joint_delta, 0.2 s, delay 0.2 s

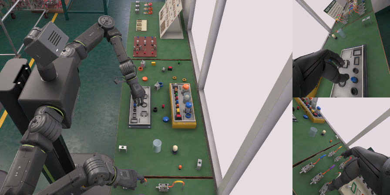R joints 117 103 -103 131 85 -67 15, 391 -365 191, 0 0 -100, 97 26 0, 81, tips 13 -10 103, 20 89 104, 5 90 105, -8 33 56, -18 33 50. L joints 104 65 -123 133 63 -37 29, 405 151 70, 0 0 -100, -64 77 0, 28, tips 14 -19 105, 20 -59 106, 5 -60 105, -8 -34 55, -18 -33 50. Torso joints 721. Base. Camera 455 -754 1090, 0 68 -74, 100 1 1

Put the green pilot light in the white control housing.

R499497499501497501504500t499500500i499500500m501500500l500500500 L499502499497502503495499t499500500i500500500m500501500r500500500l500500500 B503505500
